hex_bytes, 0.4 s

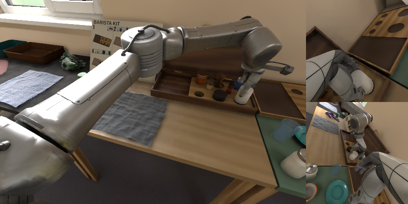R 557 207 250, 0 100 0, -57 0 82, 67, tips 12 9 134, 26 92 136, 7 93 135, -11 44 71. L 387 349 465, -1 100 0, -68 0 -73, 41, tips 13 -18 134, 26 -75 136, 7 -75 135, -11 -47 60. Base. Head 17 41. Camera 431, 0 66 75, 100 0 0

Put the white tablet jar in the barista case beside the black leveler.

80080080080080080059B8008008008008008008008008008008008007F77FE829800800800BEB80080180D800800800800800800800800800800800800800800
